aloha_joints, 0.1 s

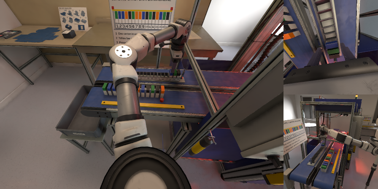R joints -22 108 94 68 72 94 -137, 843 -137 997, -2 0 -100, 100 2 -2, 62. Torso joints 605. Base. Camera 248 6 1394, 66 5 -75, 8 -100 0
[-0.384, 1.879, 1.646, 1.187, 1.249, 1.632, -2.392, 0.56, 0.605, 0.000, 0.000, 0.000]

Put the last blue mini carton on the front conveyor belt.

[-0.383, 1.874, 1.651, 1.188, 1.258, 1.620, -2.392, 0.56, 0.605, 0.000, 0.000, 0.000]
